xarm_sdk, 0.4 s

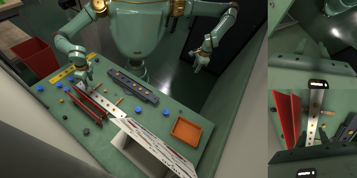R 439 -312 1018, 4 1 -100, -95 32 -3, 42. L 342 374 1031, 0 0 -100, -100 8 0, 42. Base. Camera 953 -67 1657, -58 3 -81, 3 100 2
right.set_servo_cartesian([438.7, -312.2, 1017.9, -178.2, 1.2, -108.7])
right.set_gripper_position(325)
left.set_servo_cartesian([341.7, 373.7, 1030.7, -179.7, -0.2, -94.6])
left.set_gripper_position(328)
base.move(0.0, 0.0, 0.0)

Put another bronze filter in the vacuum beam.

right.set_servo_cartesian([457.1, -414.5, 1018.0, -179.8, -0.3, -100.5])
left.set_servo_cartesian([341.4, 373.9, 1030.3, -179.8, -0.1, -94.6])
